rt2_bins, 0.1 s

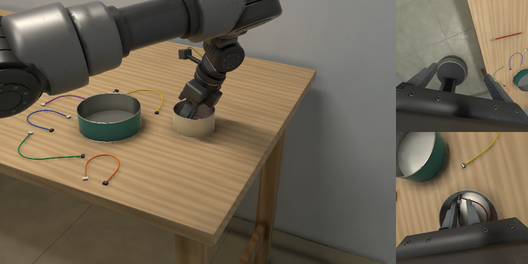R 342 -692 23, 32 27 -91, 50 -86 -8, 21. L 524 -62 277, 0 0 -100, 0 -100 0, 110. Camera -539 -189 608, 73 -45 -52, -51 -86 2

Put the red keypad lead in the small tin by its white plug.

0 128 128 129 128 128 128 207 128 128 128 128 128 128 0
